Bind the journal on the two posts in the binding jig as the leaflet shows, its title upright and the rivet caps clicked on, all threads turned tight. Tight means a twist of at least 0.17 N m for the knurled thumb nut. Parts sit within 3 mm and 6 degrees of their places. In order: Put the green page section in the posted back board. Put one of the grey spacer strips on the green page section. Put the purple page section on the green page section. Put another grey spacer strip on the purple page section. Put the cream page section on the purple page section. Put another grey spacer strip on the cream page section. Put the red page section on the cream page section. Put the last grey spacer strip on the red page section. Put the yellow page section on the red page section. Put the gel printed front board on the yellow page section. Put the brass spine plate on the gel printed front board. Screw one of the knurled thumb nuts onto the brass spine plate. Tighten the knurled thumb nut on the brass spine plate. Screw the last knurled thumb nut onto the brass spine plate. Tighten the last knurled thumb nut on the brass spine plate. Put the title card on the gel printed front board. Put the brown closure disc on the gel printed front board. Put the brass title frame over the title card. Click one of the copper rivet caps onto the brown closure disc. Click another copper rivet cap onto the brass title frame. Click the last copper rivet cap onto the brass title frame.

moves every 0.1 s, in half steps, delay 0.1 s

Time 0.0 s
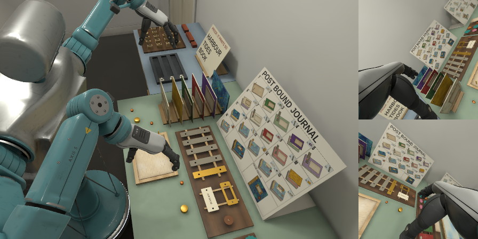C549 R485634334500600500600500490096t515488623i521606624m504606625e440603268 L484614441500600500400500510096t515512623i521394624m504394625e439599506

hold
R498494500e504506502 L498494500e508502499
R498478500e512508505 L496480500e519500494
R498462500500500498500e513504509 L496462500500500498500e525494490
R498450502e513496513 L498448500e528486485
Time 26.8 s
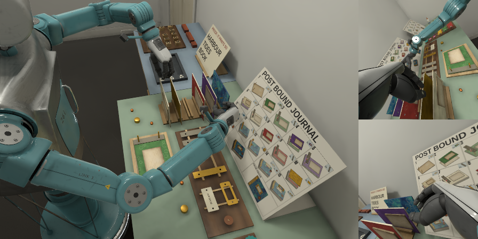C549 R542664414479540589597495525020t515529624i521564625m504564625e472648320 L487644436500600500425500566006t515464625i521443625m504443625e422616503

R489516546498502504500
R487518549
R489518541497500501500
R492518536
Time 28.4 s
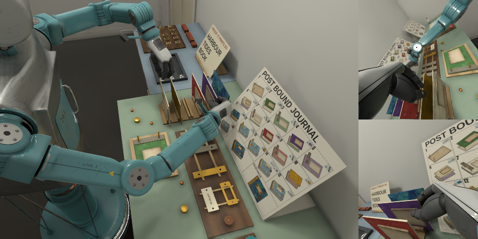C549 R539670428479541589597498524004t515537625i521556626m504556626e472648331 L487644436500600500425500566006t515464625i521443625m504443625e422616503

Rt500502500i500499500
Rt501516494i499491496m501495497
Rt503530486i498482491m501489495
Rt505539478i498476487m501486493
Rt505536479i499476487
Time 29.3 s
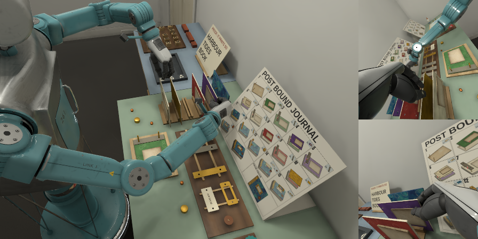C549 R539670428479541589597497524000t516540624i521554625m502555625e472648331 L487644436500600500425500566006t515464625i521443625m504443625e422616503

R500496500
R502474496
R503448484
R513446444
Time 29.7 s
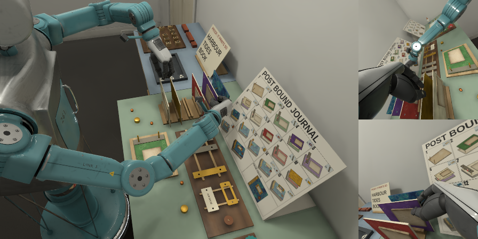C549 R539663426479542589597497524000t516540624i521555625m502554625e473646328 L487644436500600500425500566006t515464625i521443625m504443625e422616503

R524456399500500504500
R531464375499500511500
R532464373498498514500
R533464376497498516500t503536480e504468436
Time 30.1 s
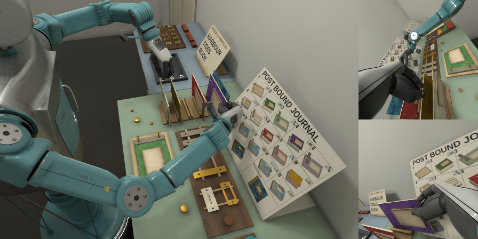C549 R545656403477541588597504524000t516540624i521555625m502554625e474643313 L487644436500600500425500566006t515464625i521443625m504443625e422616503

R526468377497500521500e503464439
R495482391491500533500e496464434
R459500409486502549500
R430518438480504559500
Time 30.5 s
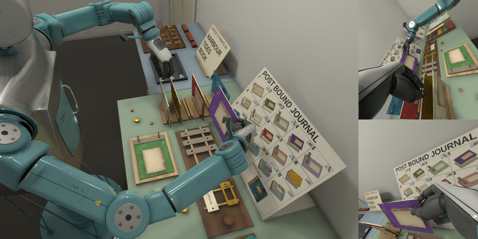C549 R542653378466540585592533521000t516540624i521555625m502554625e473636298 L487644436500600500425500566006t515464625i521443625m504443625e422616503

R413528460478504565500
R405534472478504565500
R402536473478504565500
R402538473478504565500
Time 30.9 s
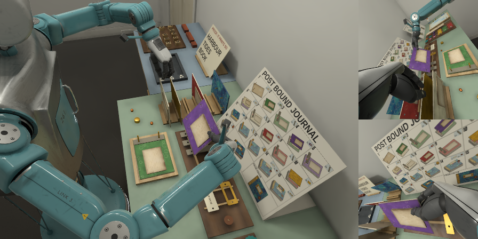C549 R522659371452534581567573509000t516540624i521555625m502554625e469632288 L487644436500600500425500566006t515464625i521443625m504443625e422616503

R402536473478504565500e488490474
R402536473477504567500
R402536473478502565500
R401538475478502565500
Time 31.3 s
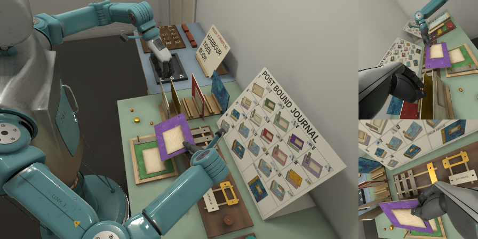C549 R504665366442524578533594495000t516540624i521555625m502554625e466632283 L487644436500600500425500566006t515464625i521443625m504443625e422616503

R407536476480504561500t502536480m503486493
R441524485487502540500
R476510495
R497502501498498504500
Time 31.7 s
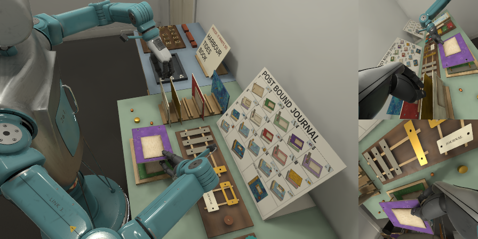C549 R491670362439514578504599485000t516540624i521555625m501553625e464633280 L487644436500600500425500566006t515464625i521443625m504443625e422616503

hold
hold
R498512504502498492500
R498522504503496484500t501536480m504486492
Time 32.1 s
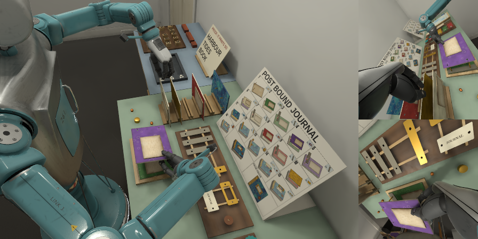C549 R491671363438515577506599485000t516540624i521555625m501553625e464633281 L487644436500600500425500566006t515464625i521443625m504443625e422616503

R497522501503496488500
R498516499501498494500
R499508502
R499502502501500498500
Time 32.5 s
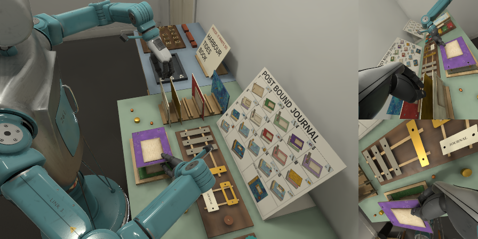C549 R491674363437518576512598486000t516540624i521554625m503554625e463634280 L487644436500600500425500566006t515464625i521443625m504443625e422616503

hold
hold
R501502498498500504500
R501504498497498507500
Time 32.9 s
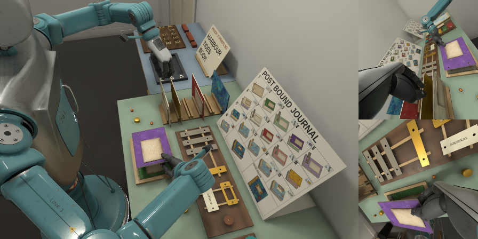C549 R490675363437518576511598486000t516540624i521554625m503554625e463634280 L487644436500600500425500566006t515464625i521443625m504443625e422616503

R501508498
R500510500
R500508500
R500504500
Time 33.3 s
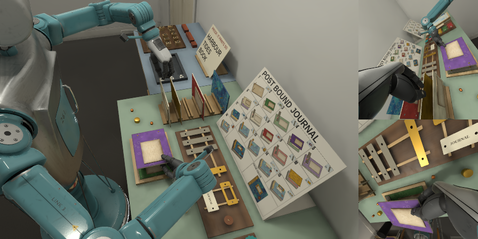C549 R491676362436517575510598485000t516540624i521554625m503554625e464635281 L487644436500600500425500566006t515464625i521443625m504443625e422616503

hold
hold
R500512500498500499500
R499524502496500498500
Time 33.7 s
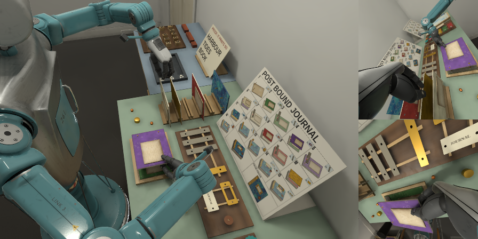C549 R490678362436518575510598484000t516540624i521554625m503554625e464636282 L487644436500600500425500566006t515464625i521443625m504443625e422616503

R499532502495500497500
R500530500493500497500t499528486i498480490m501489494
R501520498488500492500t499510496i499493497m501496498
R503508499485500489500t500499500i500501500m500501500
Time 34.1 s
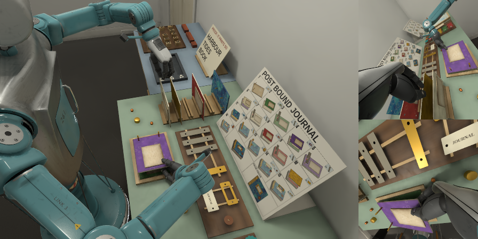C549 R491683362437526573514597478001t516539624i521555625m503555626e464637283 L487644436500600500425500566006t515464625i521443625m504443625e422616503

R503502499485500489500t500499500i499502500
R501500498484500488500t500499500i500502500m500502500
R502500496484500488500t500498500i500502500e508482497
R504500495485498486500t500495500i500505500m500506500
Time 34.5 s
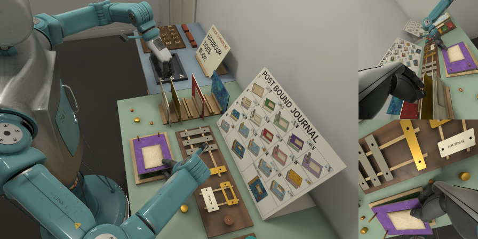C549 R491684362440538570522592469005t516537624i521558625m503557626e465634282 L487644436500600500425500566006t515464625i521443625m504443625e422616503

R513500486489498490500t500495500i500505500m500506499
R520500476t499496500m501504499
R523500471i500501500m501501500
R521500475
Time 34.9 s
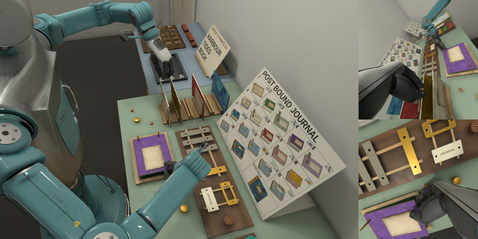C549 R495684357441544568526590465015t515532624i521563626m504562625e465632282 L487644436500600500425500566006t515464625i521443625m504443625e422616503

R514500485m500499500
Ri500499500
hold
hold
R510452494507500490500t500494500i500505500m500506500
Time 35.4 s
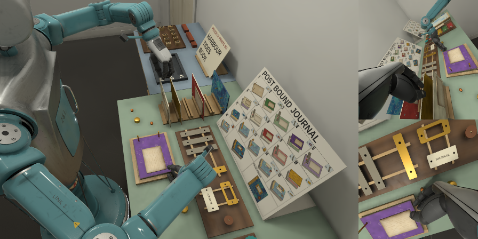C549 R496684356441544568526590465014t515532624i521562626m504561625e465632282 L487644436500600500425500566006t515464625i521443625m504443625e422616503

R520410490515498478500t500491500i500509500m500509500
R521420501527496462500i500508500
R515462520540494448500
R512484530546492440500
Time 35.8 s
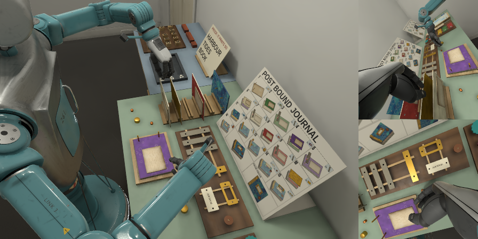C549 R500671356448545573544587478030t515524624i521570626m504570625e460628273 L487644436500600500425500566006t515464625i521443625m504443625e422616503

R512488530547492438500
R514490531545488438500
R516494532544484437500e470516483
R520496532539478437500e484530501
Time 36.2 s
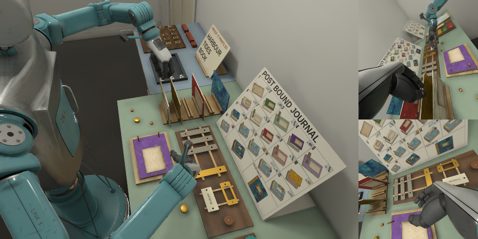C549 R503668363460539583579561509032t515523624i521570626m504570625e452631267 L487644436500600500425500566006t515464625i521443625m504443625e422616503

R524500529532470438500
R526506528520460439500
R526508528509454440500
R527510526499448442500
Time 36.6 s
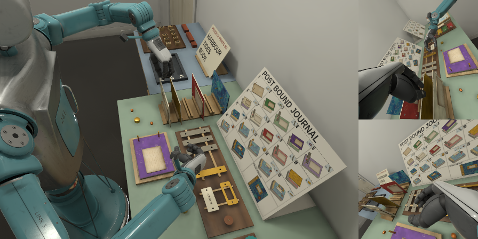C549 R509668370455542579589513543032t515523624i521570626m504570625e453642275 L487644436500600500425500566006t515464625i521443625m504443625e422616503

R526512524489446444500
R526514524484446446500
R525514523480444448500
R525514523479444448500
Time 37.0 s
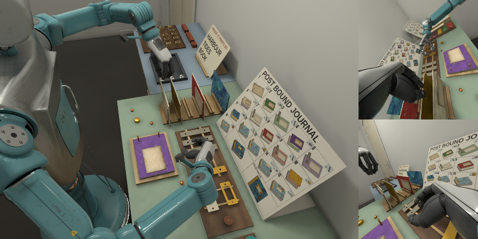C549 R513672373450564558569489572032t515523624i521570626m504570625e464645290 L487644436500600500425500566006t515464625i521443625m504443625e422616503

R523514522479446448500
R521514521479446448500
R521514521479446448500
R521514521479444448500
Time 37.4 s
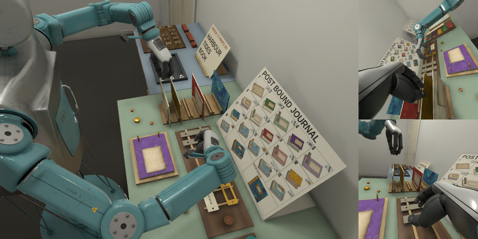C549 R519676377461588528529483594032t515523624i521570626m504570625e473640304 L487644436500600500425500566006t515464625i521443625m504443625e422616503

R519516520479444448500
R517518519479446448500e523470544
R516518517481450451500e518474533
R511510510488468470500
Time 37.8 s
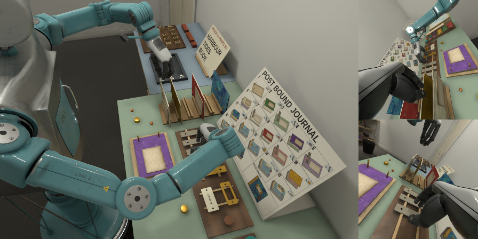C549 R524680380491600504485495599032t515523624i521570626m504570625e478634314 L487644436500600500425500566006t515464625i521443625m504443625e422616503

R505504504494488488500
hold
hold
R497522512
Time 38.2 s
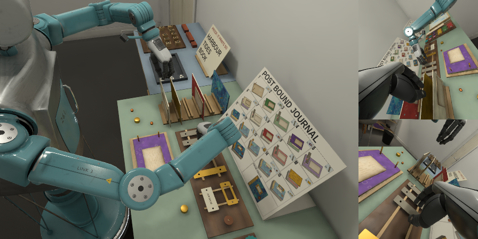C549 R525681381500600500475500597032t515523624i521570626m504570625e479634315 L487644436500600500425500566006t515464625i521443625m504443625e422616503

R495546520
R495550515
R498538504
R498522499
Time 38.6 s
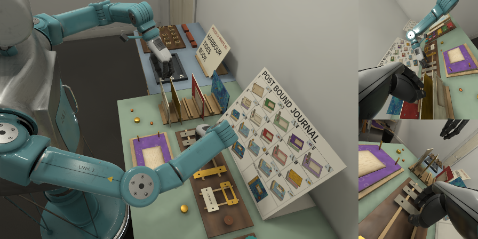C549 R524689384500600500476500597032t515523624i521570626m504570625e478637318 L487644436500600500425500566006t515464625i521443625m504443625e422616503

hold
hold
Rt500503500i500497500m500498500
Rt500505500i500494500m500495500
Rt500505500
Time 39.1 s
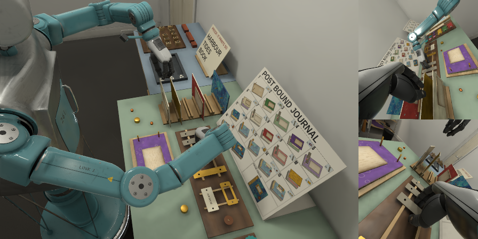C549 R524690383500600500476500597028t515525624i521568626m504569625e477638318 L487644436500600500425500566006t515464625i521443625m504443625e422616503

Rt500505500i500494500m500495500
Rt500504500i500494500m500495500
Rt500499500i500499500m500495500
Rt500503499i500497499m500500499
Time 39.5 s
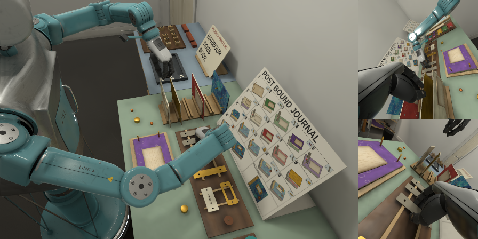C549 R524690384500600500476500597021t515527625i521563626m504564626e477638318 L487644436500600500425500566006t515464625i521443625m504443625e422616503

Rt501508498i500496498m500500499
Rt501513497i499493498m500500499
Rm500498499
Rm500497499
